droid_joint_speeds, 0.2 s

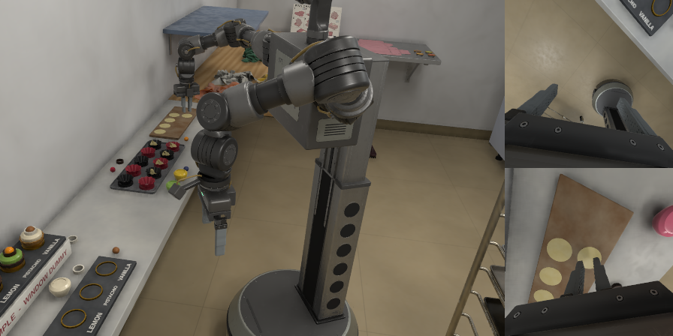R joints 86 89 -107 78 -69 5 -20, 313 -718 895, 1 0 -100, -98 -18 -1, 18. L joints -46 132 29 109 -58 18 140, 473 441 1046, 0 0 -100, 0 -100 0, 110. Torso joints 787. Base. Camera 673 1217 1644, -30 -83 -47, -95 31 6

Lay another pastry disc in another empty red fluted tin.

[-0.15, -0.06, -0.08, -0.02, 0.23, 0.04, 0.06, 0.84, 0.00, -0.01, 0.00, 0.00, 0.00, 0.00, 0.00, 0.00, 0.000, 0.000, 0.000, 0.00]
